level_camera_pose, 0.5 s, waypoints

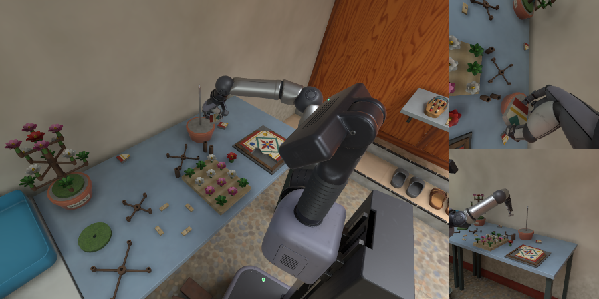R -15 607 828, 32 90 29, -94 26 22, 29, tips 13 10 105, 13 66 105, 5 38 53, -8 36 47. Base. Camera 867, 3 69 72, 100 -5 0
R496652457532590529406526522029t500500500i500500500m500500500r500500500 B500500500

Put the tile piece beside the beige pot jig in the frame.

R537672471525596512407527477013t501516498i501485497
